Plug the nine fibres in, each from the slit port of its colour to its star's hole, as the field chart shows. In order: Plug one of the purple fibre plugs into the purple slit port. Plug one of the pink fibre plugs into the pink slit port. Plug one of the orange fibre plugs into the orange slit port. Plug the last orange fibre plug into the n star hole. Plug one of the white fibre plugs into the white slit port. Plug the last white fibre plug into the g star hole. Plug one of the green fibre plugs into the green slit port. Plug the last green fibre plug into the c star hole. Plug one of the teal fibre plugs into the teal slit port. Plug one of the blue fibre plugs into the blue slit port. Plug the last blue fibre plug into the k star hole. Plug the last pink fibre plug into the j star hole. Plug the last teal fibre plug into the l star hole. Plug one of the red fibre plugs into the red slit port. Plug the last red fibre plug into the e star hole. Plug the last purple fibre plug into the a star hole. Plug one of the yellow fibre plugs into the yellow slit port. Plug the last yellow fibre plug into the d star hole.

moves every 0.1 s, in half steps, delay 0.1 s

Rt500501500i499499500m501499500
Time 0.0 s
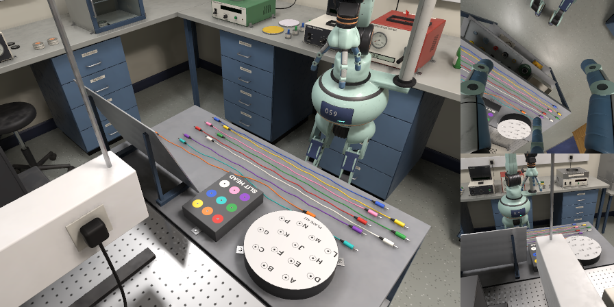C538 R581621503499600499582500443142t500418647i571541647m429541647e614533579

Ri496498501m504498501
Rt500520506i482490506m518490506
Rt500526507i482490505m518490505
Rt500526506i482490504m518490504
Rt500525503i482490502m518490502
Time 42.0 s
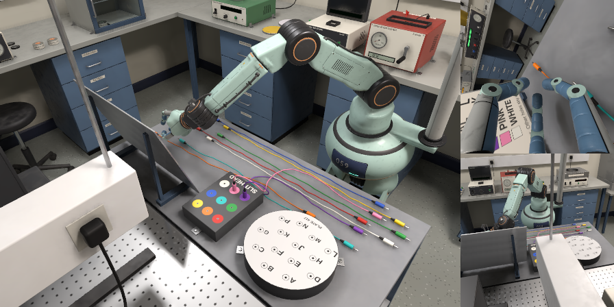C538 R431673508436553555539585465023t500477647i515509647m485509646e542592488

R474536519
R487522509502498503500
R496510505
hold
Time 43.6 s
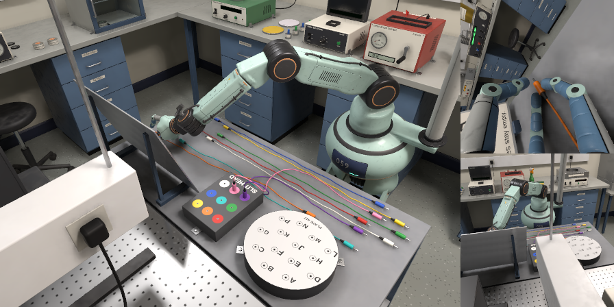C538 R419684521433550555538587468021t500477647i515507646m485506646e533606494

Ri499507501m499507503
Ri490500500m509500501
Ri483494491m517494491
Ri485494491m516495491
Ri489498493m513499492
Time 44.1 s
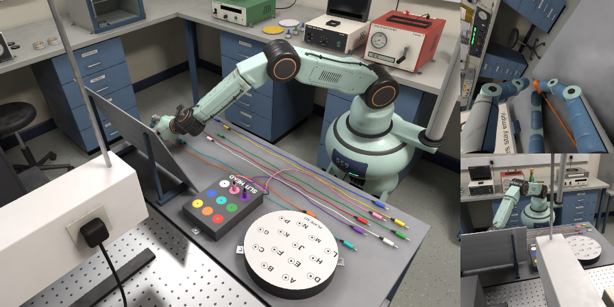C538 R418684521433550555539587468014t500477647i510503645m489503646e533606494

Ri490501495m511502495
Ri490502496
hold
hold
hold
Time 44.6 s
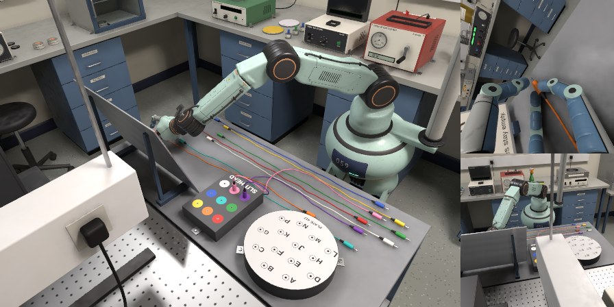C538 R418684521433550555538587468015t500477647i511504644m489503645e533606494

hold
Ri484494490m516494490
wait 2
Ri486497492m516498492
Ri486499493
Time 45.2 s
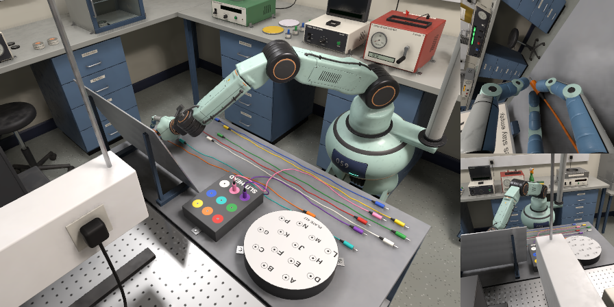C538 R418685521433550555539587468014t500477647i510500643m488500644e533606494

hold
hold
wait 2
R505484496
R510464490497500500500
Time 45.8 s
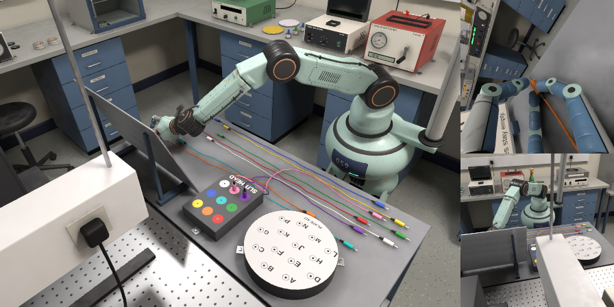C538 R419684521433550555539587468014t500477647i510501643m488500644e533605494

R518442480490504497500
R527432468483510493500
R539428442471516491500
R551434416462520488500
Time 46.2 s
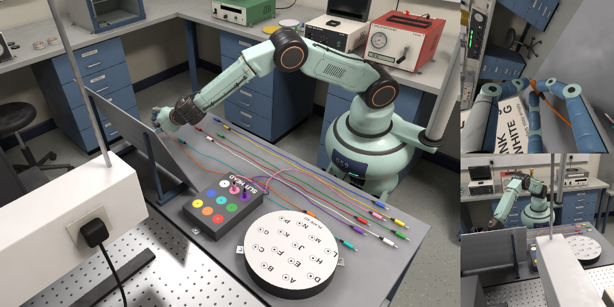C538 R425670513438559552539580455014t500477647i510501643m488500644e540594492

R559446398452522485500
R560462395451524484500
R558468392450526482500
R557474395450526482500
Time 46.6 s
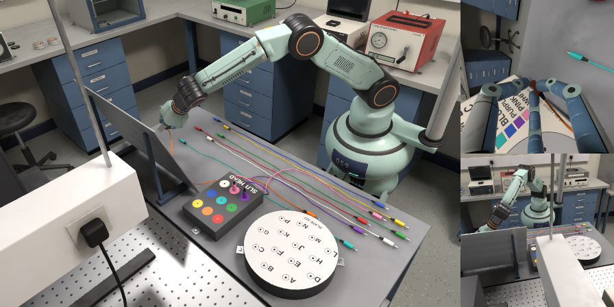C538 R438661491454581537535555424014t500477647i510501643m488501644e547585488

R557476397449524485500
R557476397448524483500
R556476400448526483500
R555478401448526483500
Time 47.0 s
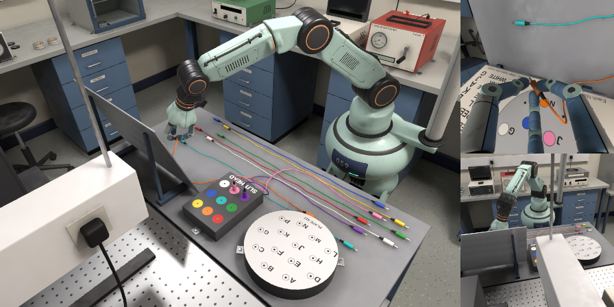C538 R450657468467594512523520405014t500477647i510501643m488501644e552580486

R558478399448524483500
R559478398447524484500
R558478399448526483500
R560478395448526483500
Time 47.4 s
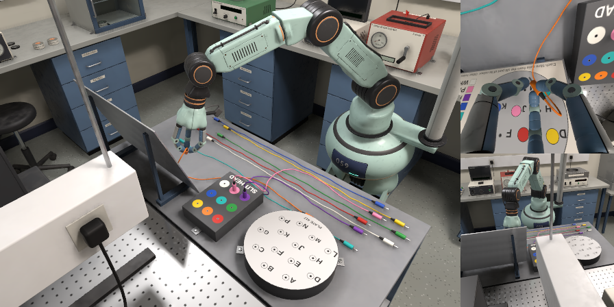C538 R463652445477595480505481402014t500477647i510501643m488501644e558574485

R559486393449524485500
R558496392452522485500
R546520400456520487500
R533544412462518488500
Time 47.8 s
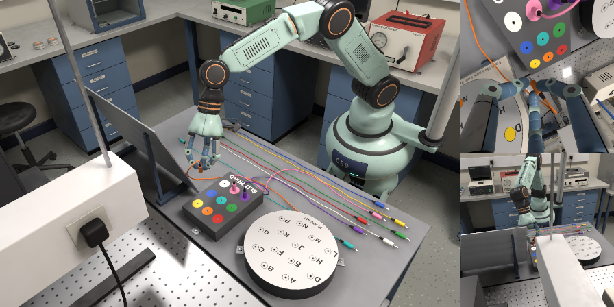C538 R475651422481586453487450415014t500477647i510501643m488501644e563571484

R513558439474512492500
R500558463485506496500
R498548480493502497500
R498536487
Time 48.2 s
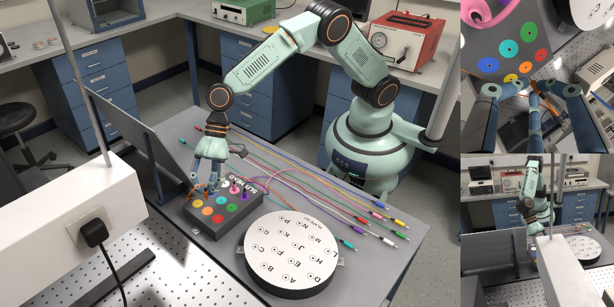C538 R476662412481580443479440423014t500477647i510501643m488500644e560575480

R497520492
hold
hold
hold
R504508502497500502500
